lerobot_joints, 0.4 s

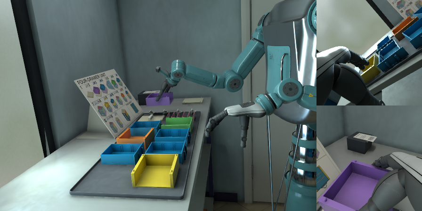R joints 37 9 -14 86 -32 -97 114, 599 -347 906, 57 -11 -82, -19 -98 0, 96, tips 16 -14 122, 22 112 120, 4 112 123. L joints -22 20 -5 141 -7 -51 24, 388 243 883, 42 0 -91, -91 0 -42, 96, tips 15 12 123, 21 -106 124, 4 -106 125. Torso joints 316. Base. Camera 550 993 1184, 5 -97 -23, -100 -2 -9
{"right_j1.pos": 37.1, "right_j2.pos": 8.8, "right_j3.pos": -14.1, "right_j4.pos": 86.4, "right_j5.pos": -32.4, "right_j6.pos": -97.0, "right_j7.pos": 114.3, "right_grip.pos": 100, "right_thumb_x.pos": 15.6, "right_thumb_y.pos": -14.2, "right_thumb_z.pos": 121.6, "right_index_x.pos": 21.9, "right_index_y.pos": 112.5, "right_index_z.pos": 120.5, "right_middle_x.pos": 4.4, "right_middle_y.pos": 111.9, "right_middle_z.pos": 122.8, "left_j1.pos": -21.7, "left_j2.pos": 20.0, "left_j3.pos": -4.9, "left_j4.pos": 140.9, "left_j5.pos": -6.7, "left_j6.pos": -50.8, "left_j7.pos": 24.1, "left_grip.pos": 100, "left_thumb_x.pos": 15.2, "left_thumb_y.pos": 12.0, "left_thumb_z.pos": 123.1, "left_index_x.pos": 21.2, "left_index_y.pos": -105.7, "left_index_z.pos": 124.2, "left_middle_x.pos": 4.1, "left_middle_y.pos": -106.2, "left_middle_z.pos": 125.3, "t1.pos": 315.9, "forward.pos": 0.0, "left.pos": 0.0, "turn_left.pos": 0.0}

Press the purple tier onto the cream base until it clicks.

{"right_j1.pos": 24.7, "right_j2.pos": 18.3, "right_j3.pos": -6.3, "right_j4.pos": 101.7, "right_j5.pos": -25.7, "right_j6.pos": -96.8, "right_j7.pos": 110.1, "right_grip.pos": 100, "right_thumb_x.pos": 16.1, "right_thumb_y.pos": 23.8, "right_thumb_z.pos": 124.6, "right_index_x.pos": 20.0, "right_index_y.pos": 77.0, "right_index_z.pos": 126.4, "right_middle_x.pos": 5.2, "right_middle_y.pos": 92.1, "right_middle_z.pos": 124.8, "left_j1.pos": -21.7, "left_j2.pos": 20.0, "left_j3.pos": -4.9, "left_j4.pos": 140.9, "left_j5.pos": -6.7, "left_j6.pos": -50.7, "left_j7.pos": 24.1, "left_grip.pos": 100, "left_thumb_x.pos": 15.2, "left_thumb_y.pos": 12.0, "left_thumb_z.pos": 123.1, "left_index_x.pos": 21.2, "left_index_y.pos": -105.6, "left_index_z.pos": 124.2, "left_middle_x.pos": 4.1, "left_middle_y.pos": -106.2, "left_middle_z.pos": 125.3, "t1.pos": 316.0, "forward.pos": 0.0, "left.pos": 0.1, "turn_left.pos": 0.0}
